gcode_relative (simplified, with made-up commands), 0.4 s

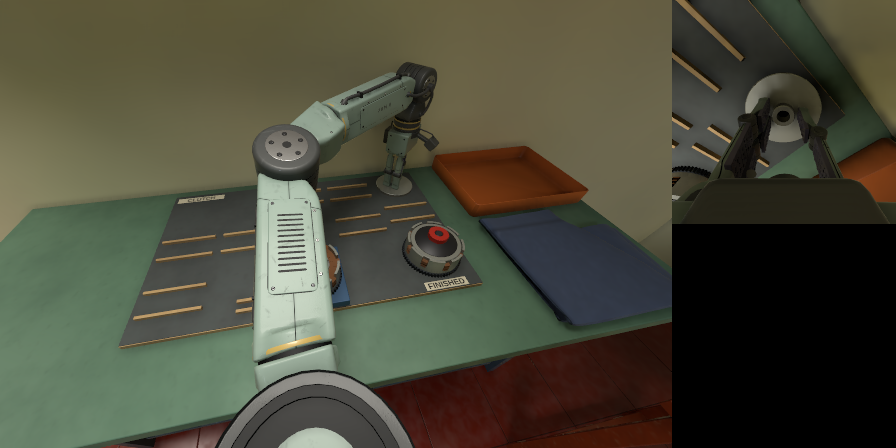R 793 -290 891, 1 0 -100, 71 -71 0, 35. Base. Camera 235 -15 1313, 69 -13 -71, -18 -98 0

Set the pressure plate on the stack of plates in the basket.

G91 G1 X0.0 Y0.0 Z0.0 A0.0 B0.0 C0.0 S19.5
